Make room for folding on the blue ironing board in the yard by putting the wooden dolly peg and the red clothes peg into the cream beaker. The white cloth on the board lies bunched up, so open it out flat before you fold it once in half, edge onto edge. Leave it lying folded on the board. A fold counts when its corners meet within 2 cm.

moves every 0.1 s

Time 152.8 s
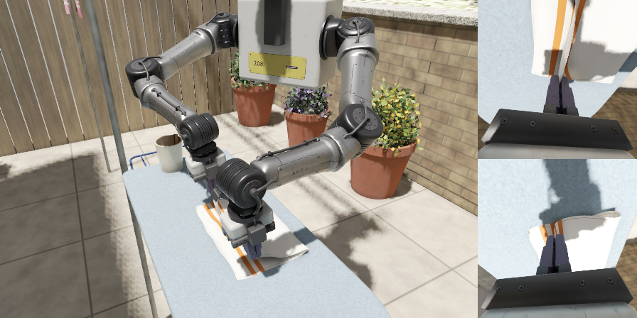C529 R477634445511599506589487544002e425571508 L503634387512599506589487545002e562585434

R493516496 L493516496500500499500
R495511497 L494512497
R496506498 L496507498
R498503499
R500501500
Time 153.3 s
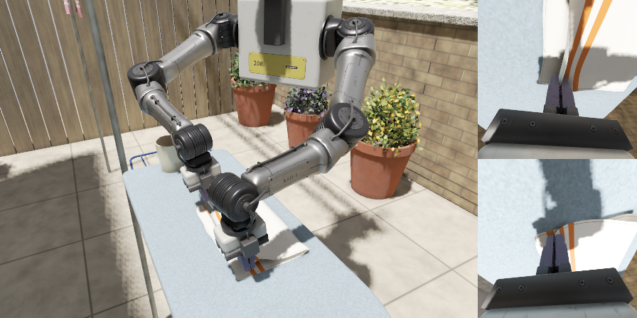C529 R474639444512599506589486544002e426574509 L500639385512599506588486545002e556584436

L500500500
hold
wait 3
R500500500500500500528 L500500500500500500528
hold
hold
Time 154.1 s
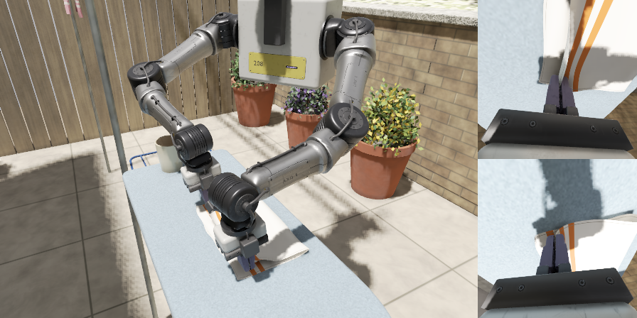C529 R474639444512599506589486544002e426574509 L500639385512599506588486545002e556584436

hold
hold
hold
hold
hold
